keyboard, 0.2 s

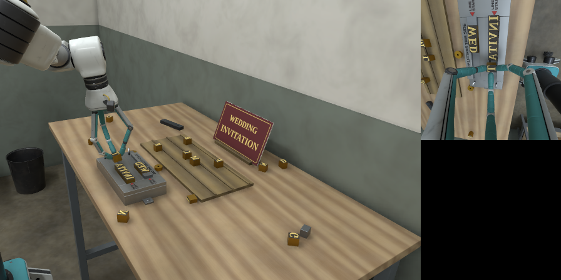R -263 449 918, 13 99 8, -99 14 -6, 17, tips 0 -17 199, 16 11 199, -7 4 196. Base. Camera 529, 1 40 92, 100 -3 0

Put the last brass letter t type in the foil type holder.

> x15
